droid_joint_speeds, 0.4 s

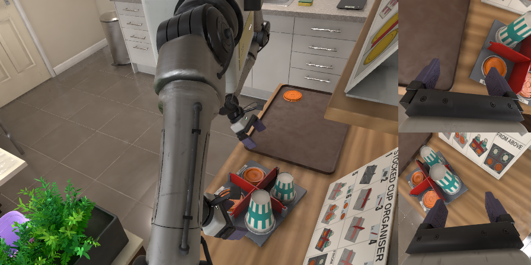R joints 19 67 -122 127 -65 -60 -76, 88 -251 209, 59 38 -71, 54 -84 0, 78. L joints 4 46 -106 110 -54 -74 -71, 97 185 115, 68 -14 -72, -21 -98 0, 94. Torso joints 651. Base. Camera 190 -671 896, -27 71 -65, 96 26 -11

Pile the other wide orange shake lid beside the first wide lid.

[0.00, 0.00, 0.00, 0.00, 0.00, 0.00, 0.00, 0.17, 0.03, 0.42, 0.11, -0.09, -0.13, 0.26, 0.51, 0.00, 0.000, 0.000, 0.000, 0.000]
